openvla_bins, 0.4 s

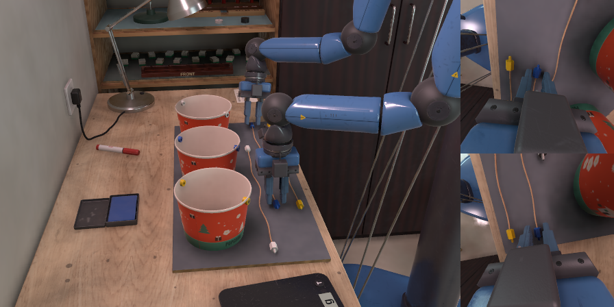R 71 -104 1491, -6 99 11, -99 -5 -14, 24. L 110 104 1126, 2 90 44, -99 6 -8, 24. Base. Camera 1506, -1 -87 -50

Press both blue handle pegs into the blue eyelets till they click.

128 133 128 128 128 128 66 128 133 130 128 128 128 65 128 128 128
